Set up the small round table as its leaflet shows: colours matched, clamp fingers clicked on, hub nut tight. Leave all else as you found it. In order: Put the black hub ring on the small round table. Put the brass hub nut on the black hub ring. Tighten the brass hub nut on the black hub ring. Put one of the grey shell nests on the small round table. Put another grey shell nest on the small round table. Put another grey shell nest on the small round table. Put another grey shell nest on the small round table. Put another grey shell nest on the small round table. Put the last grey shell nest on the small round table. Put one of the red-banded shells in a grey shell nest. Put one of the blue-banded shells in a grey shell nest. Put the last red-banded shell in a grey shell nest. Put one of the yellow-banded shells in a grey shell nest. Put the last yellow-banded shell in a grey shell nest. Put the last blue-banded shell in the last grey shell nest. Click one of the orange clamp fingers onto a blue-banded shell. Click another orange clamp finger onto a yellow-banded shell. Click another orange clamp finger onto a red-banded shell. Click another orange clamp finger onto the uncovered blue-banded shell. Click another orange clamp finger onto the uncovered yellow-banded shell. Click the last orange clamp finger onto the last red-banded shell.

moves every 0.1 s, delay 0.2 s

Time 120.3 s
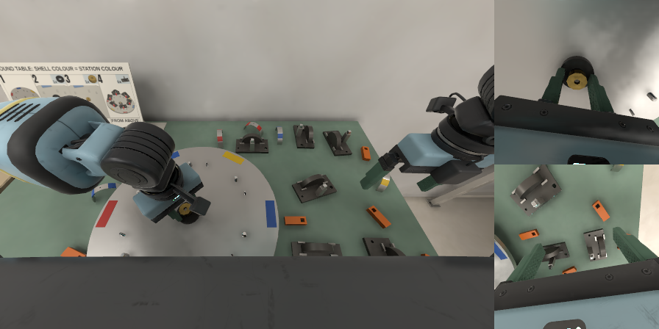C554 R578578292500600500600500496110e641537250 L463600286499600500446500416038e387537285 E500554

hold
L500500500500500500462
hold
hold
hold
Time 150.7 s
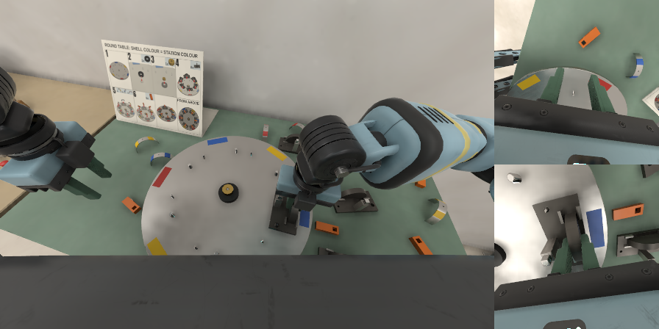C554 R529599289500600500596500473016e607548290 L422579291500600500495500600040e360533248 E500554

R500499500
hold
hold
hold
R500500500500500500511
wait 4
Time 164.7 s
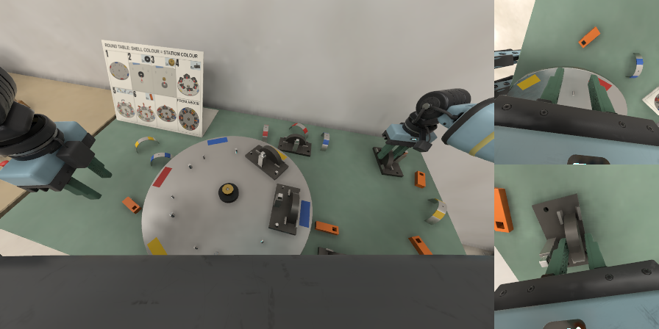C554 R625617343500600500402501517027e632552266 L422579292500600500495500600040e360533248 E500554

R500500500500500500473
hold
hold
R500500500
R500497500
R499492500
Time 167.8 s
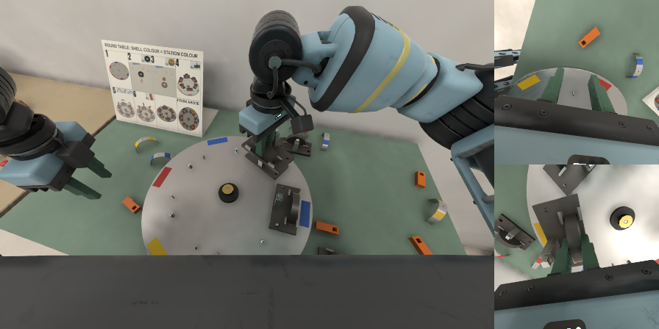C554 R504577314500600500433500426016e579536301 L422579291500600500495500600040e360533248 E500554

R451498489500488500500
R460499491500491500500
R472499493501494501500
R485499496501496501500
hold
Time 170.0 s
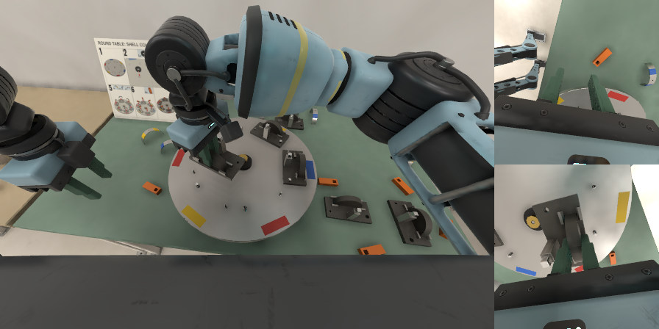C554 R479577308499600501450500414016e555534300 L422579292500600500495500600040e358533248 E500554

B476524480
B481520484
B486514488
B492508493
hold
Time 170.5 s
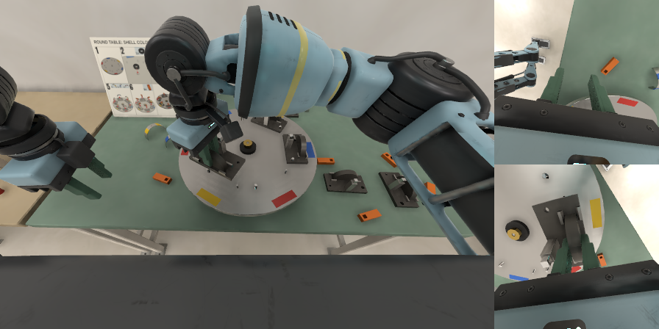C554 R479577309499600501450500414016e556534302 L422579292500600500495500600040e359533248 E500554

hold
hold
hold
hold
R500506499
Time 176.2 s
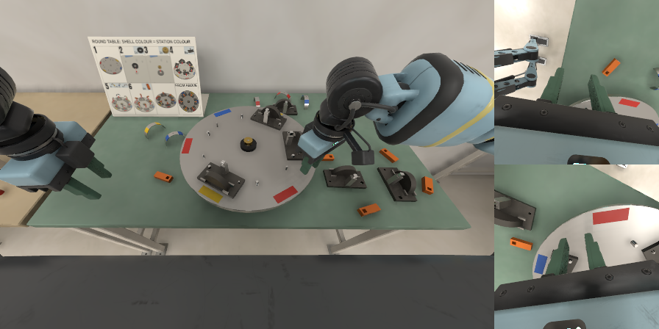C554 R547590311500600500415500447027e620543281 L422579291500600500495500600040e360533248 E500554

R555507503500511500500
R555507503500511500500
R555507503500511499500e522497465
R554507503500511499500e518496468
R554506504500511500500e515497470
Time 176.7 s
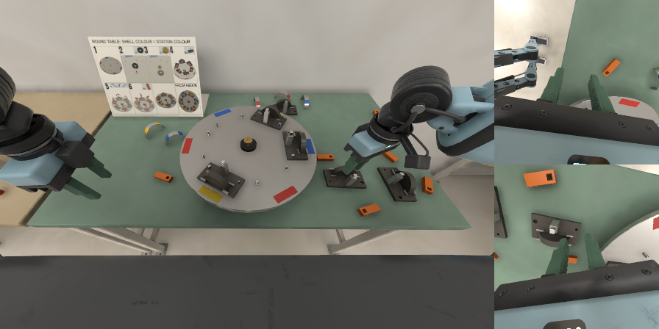C554 R577594313499600500406499466027e636544260 L422579291500600500495500600040e360533248 E500554

R555507503499511500500
R555506503500511500500
R555507503500511499500
R553506503500511499500
R550506503500511500500
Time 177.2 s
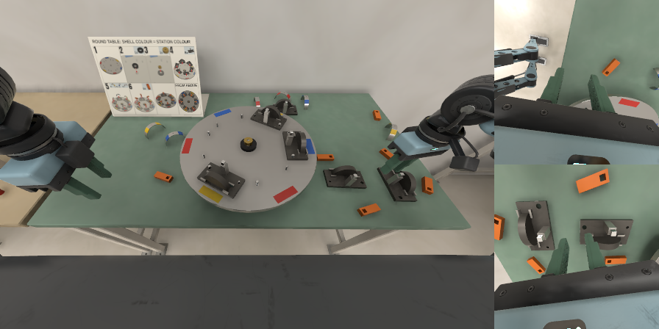C554 R607598315499600500401499486027e643544245 L422579291500600500495500600040e360533248 E500554

R541505502500508500500
R529503501500506499500
R516502501
hold
hold
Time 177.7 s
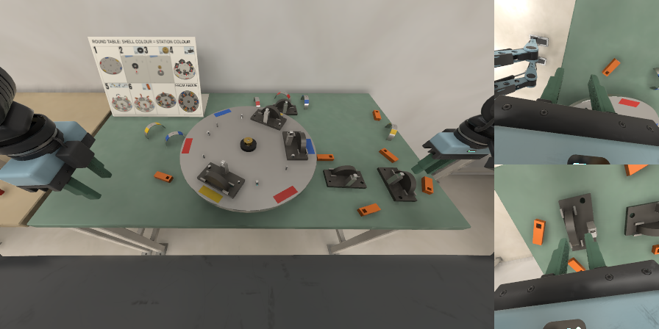C554 R629600316499600499400499502027e644544241 L422579291500600500495500600040e359533248 E500554

hold
R500502501
R500506503501501500500
R499512504
R499517503
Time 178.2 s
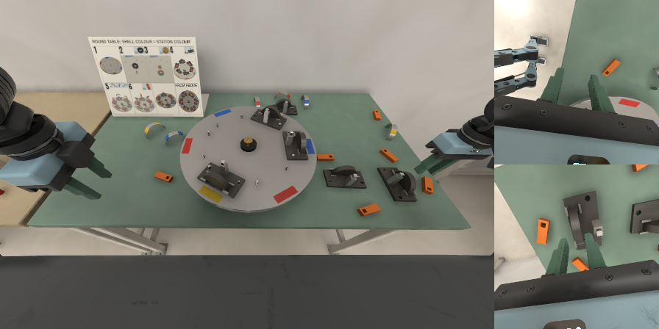C554 R629601317500600500400500502027e644544241 L422579291500600500495500600040e360533248 E500554

R500521502
R500522502
R500521501
R500518500
R500514500
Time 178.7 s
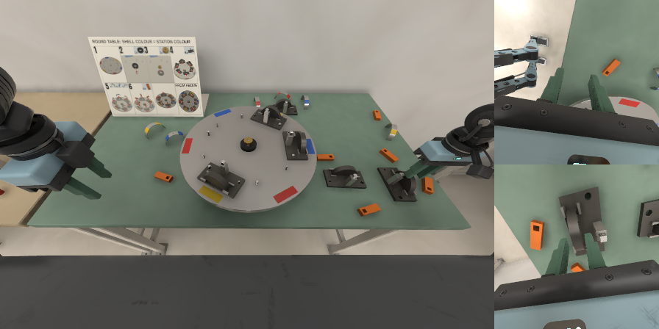C554 R629611318500600500400500503027e643547243 L422579291500600500495500600040e360533248 E500554

R500509500
hold
R500501500
hold
hold
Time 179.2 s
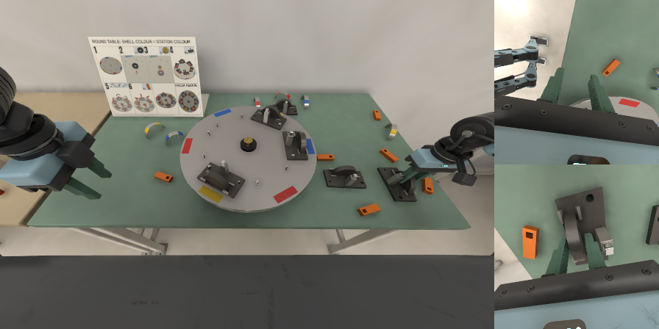C554 R629617318500600500400500503027e643548243 L422579291500600500495500600040e360533248 E500554

R500500500500500500473
hold
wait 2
R499497500
R498492500
R493484500501502500500
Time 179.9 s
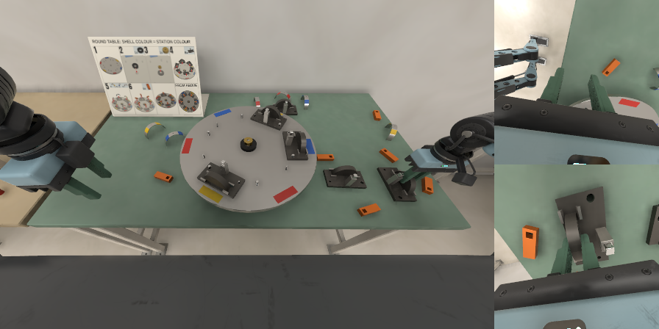C554 R629617318500600500400500503016e643548243 L422579291500600500495500600040e360533248 E500554

R484477498501504500500e501492499
R474472497500507500500
R464470497500510500500
R457472496500512500500
R454474495500512501500
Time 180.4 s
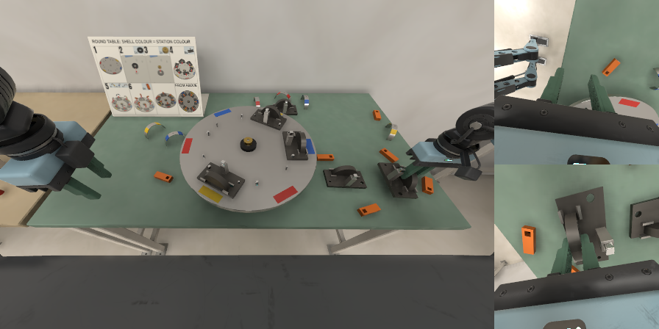C554 R620606317500600501401500511016e643545244 L422579291500600500495500600040e359533248 E500554

R452477495499513501500
R451483495499514500500
R449489495500514500500e490497524
R447493495500514501500
R447494495500514501500
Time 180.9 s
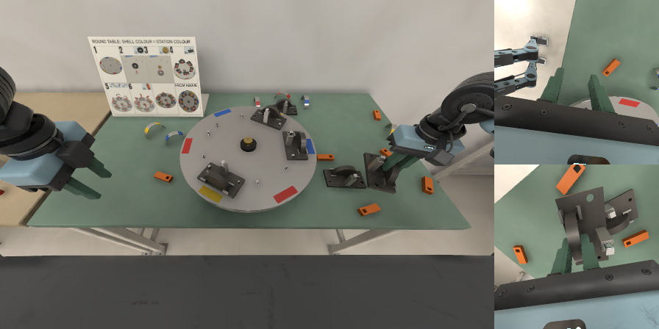C554 R595595314501600500406501535016e640544253 L422579291500600500495500600040e360533248 E500554

R447496494500515500500
R447495494500515500500
R447495494500514501500e474498535
R447495495501515501500e471497535
R447496495501515500500e468498535
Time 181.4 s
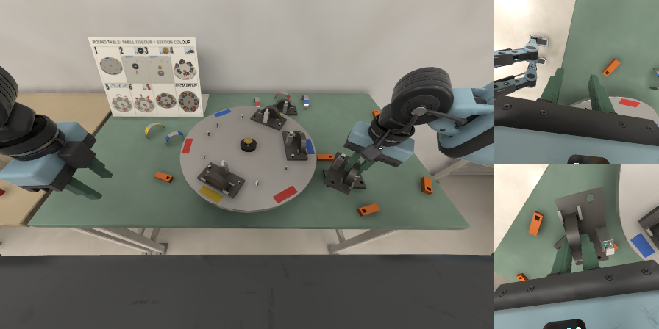C554 R566593311501600500419501559016e629545271 L422580292500600500495500600040e360533248 E500554

R447496494500515501500e464499534
R447497494500515501500e461499532
R450498495500514501500e459500529
R454500495500512500500e463500524
R464502496500510500500
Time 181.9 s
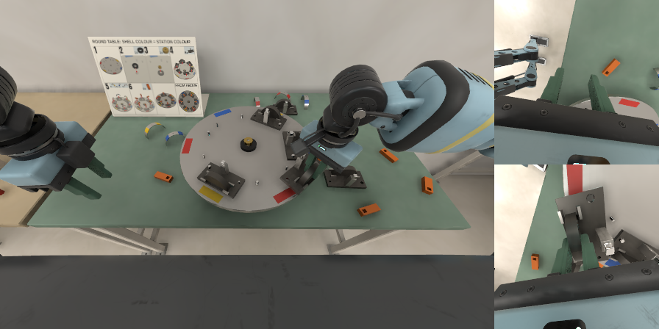C554 R537591308501600500439500579016e609544289 L422579292500600500495500600040e360533248 E500554

R476502497501507501500
R488501498
R496500499
R499499500500500500500
hold
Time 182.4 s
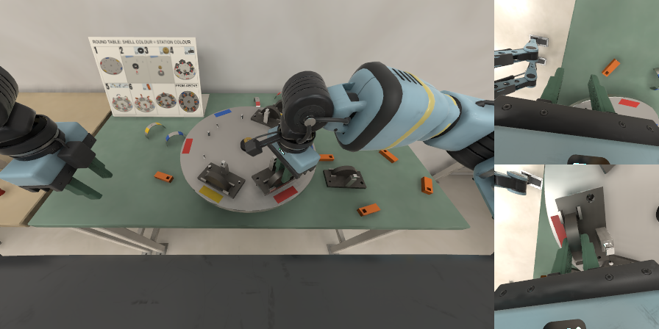C554 R523592306500600501450500587016e599545295 L422580292500600500495500600040e360533248 E500554

hold
hold
hold
R501499501
hold
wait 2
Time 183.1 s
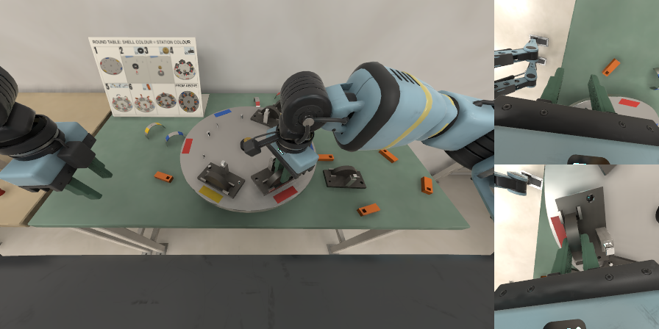C554 R523592307500600500450500587016e599545295 L422580292500600500495500600040e360533248 E500554

R500499500
R500501502500501500500
R500503502
R500504502499501501500
R500504501
R500503500
R500503500
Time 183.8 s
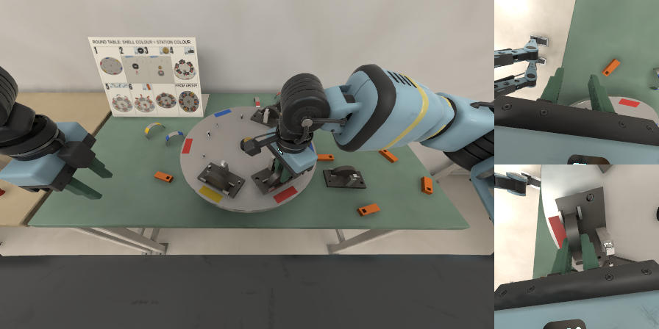C554 R523594308500600499451500587016e599546295 L422580292500600500495500600040e360533248 E500554

R500504500
R500504500
R500504500
R500504500
R500504500
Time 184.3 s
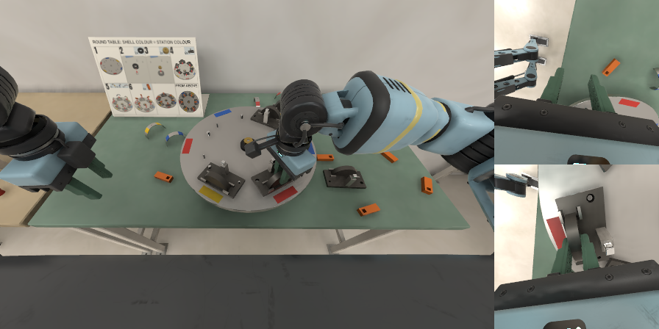C554 R523597308499600499451500587016e599548295 L422580292500600500495500600040e360533248 E500554

R500504500
R500504500
R500502500
hold
hold
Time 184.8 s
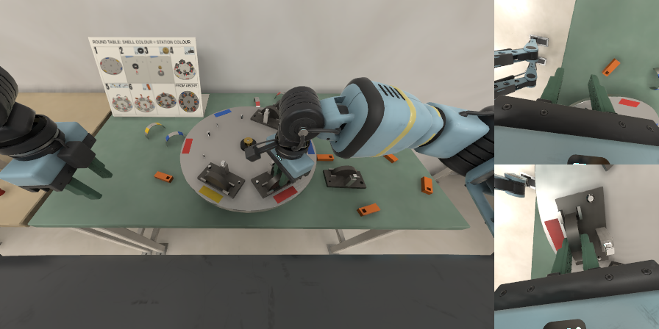C554 R523600308500600499451500587016e599549295 L422580292500600500495500600040e360533248 E500554

hold
R500501500500500500511
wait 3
R500499499
R500494499
R500488500
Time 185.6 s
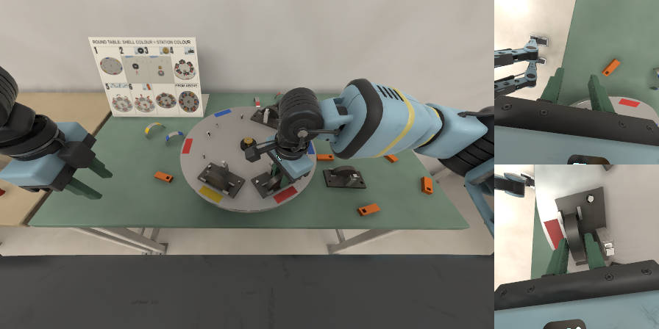C554 R523600308500600499451500587027e599549295 L422580292500600500495500600040e360533248 E500554

R500479501
R502472501500501500500
R509472503500503500500
R518479505500505500500
R531490509500508500500
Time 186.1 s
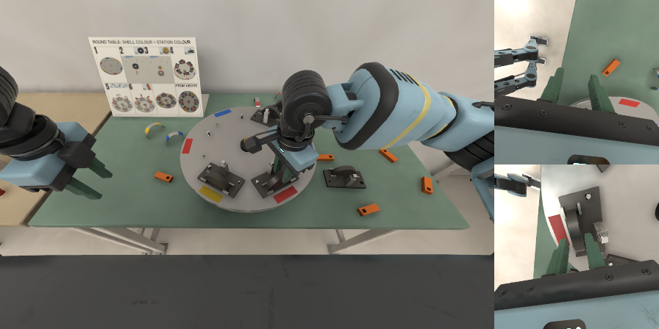C554 R524589308499600500452500588027e600543294 L422580292500600500495500600040e360533248 E500554

R542502512500511500500e532498481
R548510515500512499500
R550513515500513499500
R550514515500514500500
R550515515500513500500
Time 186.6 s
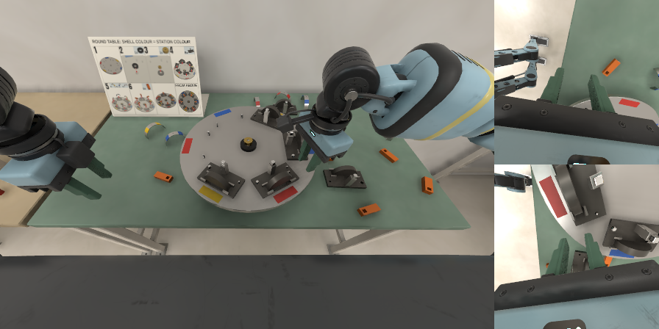C554 R544588314500600500469500595027e617543284 L422579291500600500495500600040e359533248 E500554

R550515515500513500500
R550515515500513500500
R547514514501512499500
R542513512501511499500e514499482
R532510510500509500500
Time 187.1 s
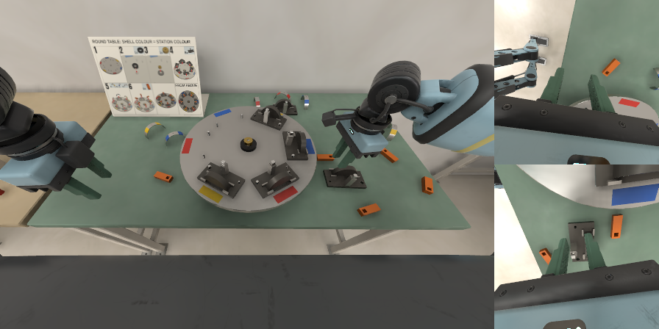C554 R571596322499600500494500600027e630546270 L422579291500600500495500600040e360533248 E500554

R521506507500506500500
R510503503
hold
hold
hold
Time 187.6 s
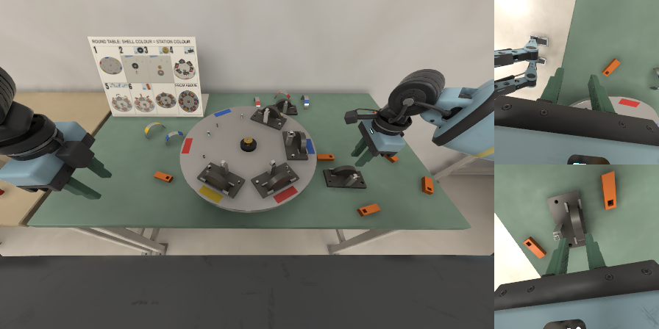C554 R584600326500600500505500600027e633546266 L422579291500600500495500600040e360533248 E500554

hold
hold
R499500500
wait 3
R500503500
R500507501
R499513502
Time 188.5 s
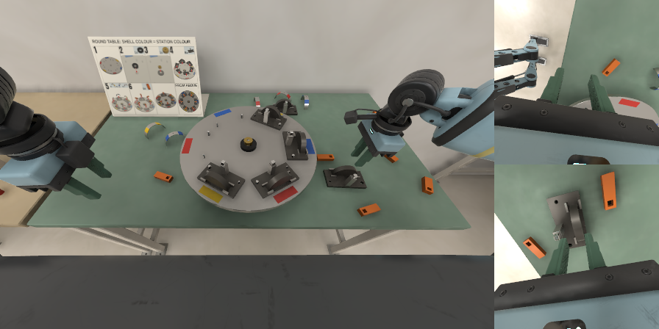C554 R583600326500600500505500600027e632546266 L422579291500600500495500600040e360533248 E500554

R499517501
R500521501
R500523500
R500522500
R500519500
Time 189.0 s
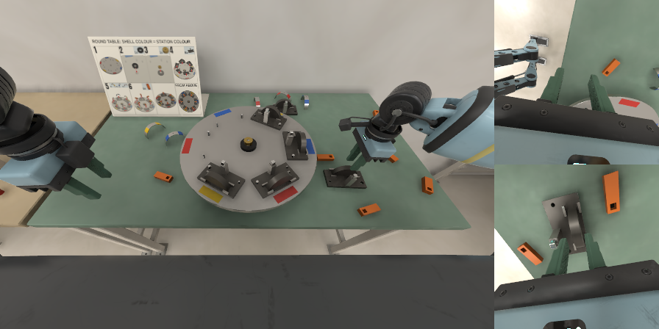C554 R583609327500600500506500600027e632550267 L422579291500600500495500600040e360533248 E500554

R500514500
R500509500
hold
R500501500
hold
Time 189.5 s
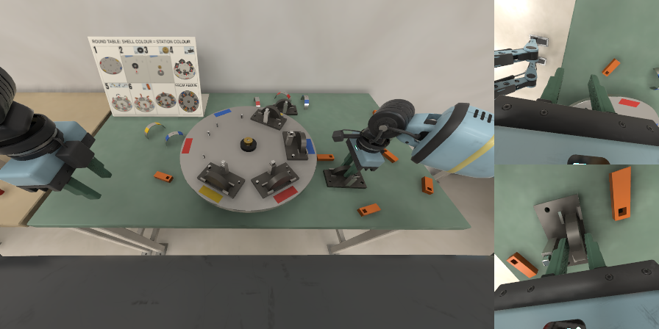C554 R583617327500600500506500600027e631553267 L422579291500600500495500600040e360533248 E500554

hold
R500500500500500500473
hold
hold
hold
R500497500
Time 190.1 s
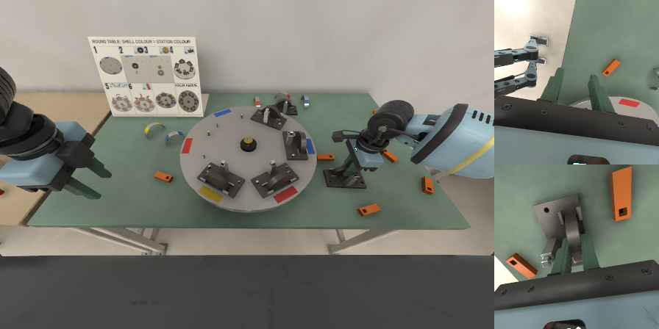C554 R583617327500600500506500600016e631553267 L422579291500600500495500600040e360533248 E500554

R499492500
R497481500500499500500
R494470499500497500500
R488462498500495500500
R482458496500492500500e496483508
R475458495500489500500
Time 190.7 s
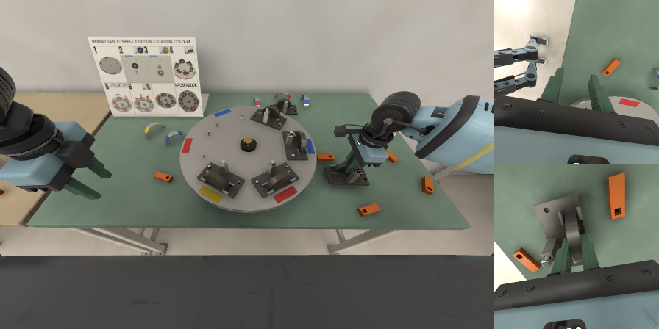C554 R581608326500600500502500600016e631549268 L422579291500600500495500600040e360533248 E500554

R468463494500486500500
R462469493500483500500
R457473491500481500500
R454477490500480500500
R453480490500479500500
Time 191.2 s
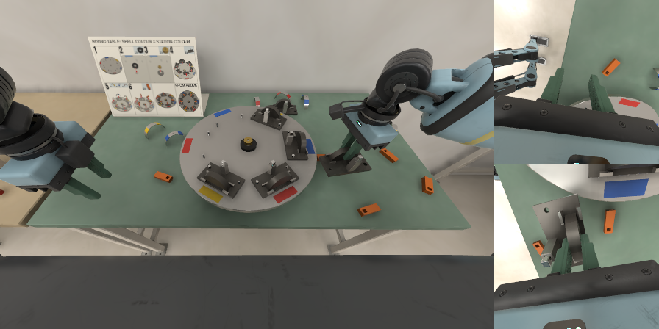C554 R565588323500600501477500597016e624542277 L422579291500600500495500600040e360533248 E500554

R452482490499478500500e470489525
R452485490499478500500e468488524
R451490490500478500500
R450493490500478500500
R451494490500478500500
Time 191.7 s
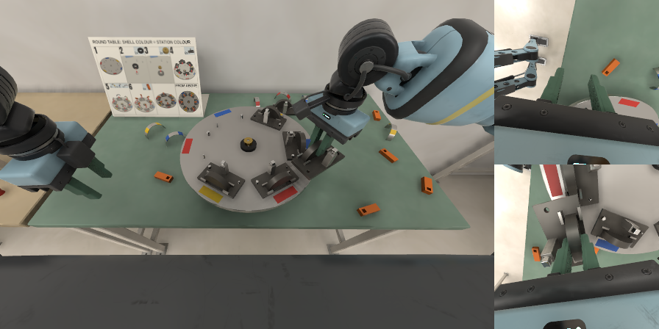C554 R539579317500600500440500580016e607538290 L422580292500600500495500600040e360533248 E500554

R455496490500480500500
R464498492500484500500
R475498495500489500500
R486499497500494501500
R495499499500497501500
